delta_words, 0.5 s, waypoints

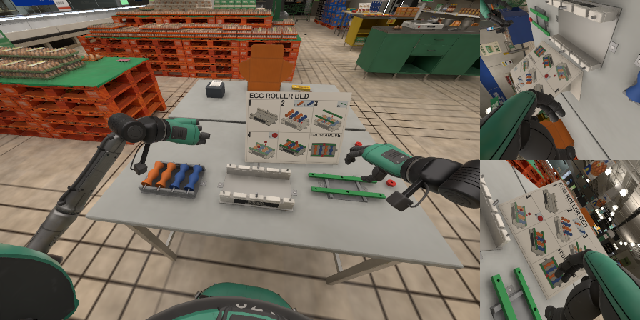R 354 370 317, 13 91 39, -41 -31 86, 46, tips 15 16 125, 23 77 125, 6 77 125, -10 40 66, -21 39 60. L -167 338 449, -8 53 85, -98 -21 3, 48, tips 15 -15 124, 24 -79 125, 6 -78 125, -10 -40 66, -21 -39 60. Base. Camera 540, -1 72 69, 100 1 0

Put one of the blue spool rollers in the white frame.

R right 0 open 1t500500500i500500500m500500500l500500500 L left 26 down 115 near 58 tipnear 36 ccw 4 tipleft 6 open 1t500499500i500501500m500500500r500500499l500500499 B500500500
